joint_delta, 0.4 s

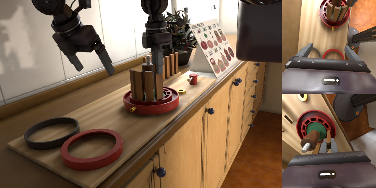R joints 116 13 -110 110 -68 19 125, 396 -2 165, 0 0 -100, -87 49 0, 11. L joints 129 59 -129 107 -57 35 -126, 477 207 217, 0 -46 -89, -100 -1 0, 110. Torso joints 819. Base. Camera 12 644 360, 55 -76 -35, -83 -56 -7

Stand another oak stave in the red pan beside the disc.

R478495486497511475499495 B500500500
